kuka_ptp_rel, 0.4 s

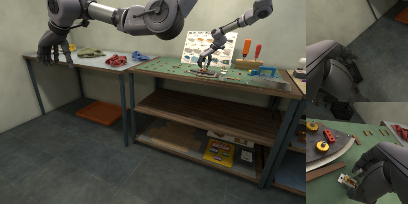R joints -18 49 76 95 -45 -75, 298 -530 824, 0 0 -100, 79 61 0, 30, tips 15 24 124, 22 70 126, 5 69 125, -11 40 66, -27 38 59. L joints 21 21 80 23 -65 -4, 592 425 985, 0 0 -100, -100 0 0, 96, tips 15 12 123, 26 -105 124, 5 -106 125, -16 -106 122, -40 -102 103. Torso joints 611. Base. Camera -62 798 1141, 48 -77 -43, -85 -53 1

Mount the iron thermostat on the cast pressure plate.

R: PTP_REL {A1 2.41, A2 -2.36, A3 -3.64, A4 -0.87, A5 -1.21, A6 -2.71}
R: GRIP(30.1)
